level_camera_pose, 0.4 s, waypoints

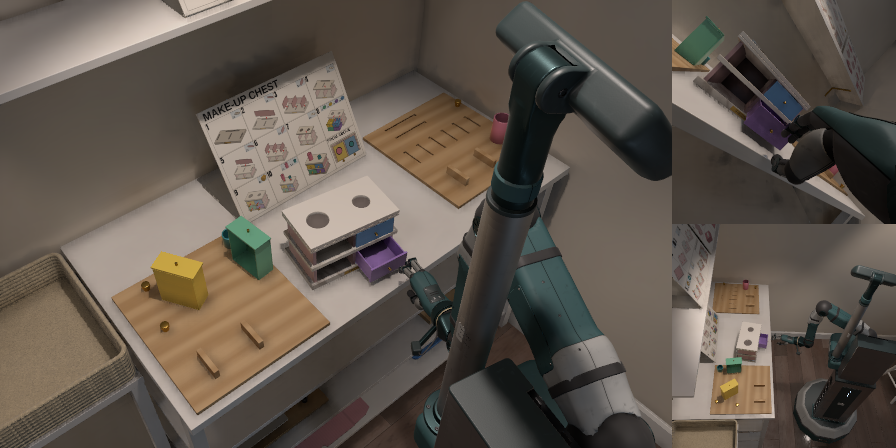R 170 1168 904, -21 78 59, -26 -63 73, 39, tips 17 39 120, 21 92 126, 4 92 125. Base. Camera 1980, 0 73 69, 100 0 0
R543792476479578559474437573039t500500500i500500500m500500500 B500500500

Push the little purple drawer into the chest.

R539793482479578559473437573039
